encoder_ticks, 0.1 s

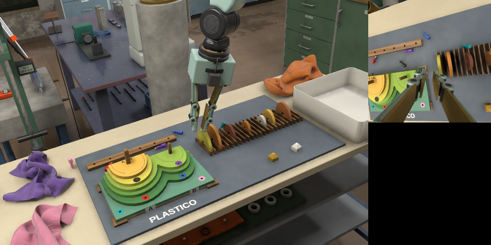R joints -18 45 112 16 10 43, 779 267 130, 20 12 -97, -62 -75 -22, 20. Torso joints 240. Camera 116 1029 751, 59 -62 -52, -75 -65 -9
1838,2563,3319,2227,2167,2541,20,240

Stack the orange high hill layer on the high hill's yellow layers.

1861,2569,3276,2135,2271,2519,20,240
